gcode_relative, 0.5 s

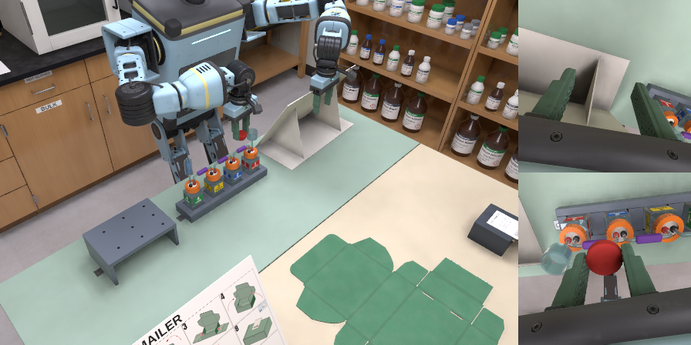R 399 -120 230, 0 0 -100, 12 -99 0, 36. L 503 159 262, 0 0 -100, 12 -99 0, 62. Base. Camera 1244 -887 1044, -53 54 -65, 70 71 2

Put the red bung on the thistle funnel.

T1 G91 G1 X-20.8 Y55.8 Z13.1 A-0.3 B0.0 C0.0 S0.3
